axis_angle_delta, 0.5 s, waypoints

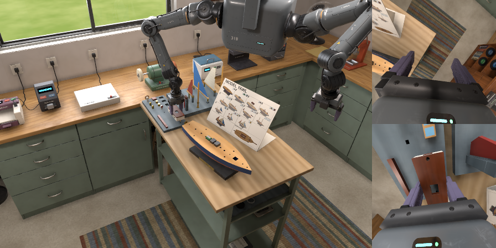R 81 -421 73, 1 0 -100, -82 58 0, 57. L 266 428 459, -34 5 -94, 21 98 -3, 94. Base. Camera 1525 402 1237, -71 -37 -61, -46 89 0

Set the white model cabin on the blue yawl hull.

right position: 6.2 11.2 11.7; rotation: 0.03 0.10 0.99 4.9; gripper: 4.7
left position: 0.0 0.0 0.0; rotation: -0.12 -0.99 0.01 0.1
base: 0.0 0.0 0.0
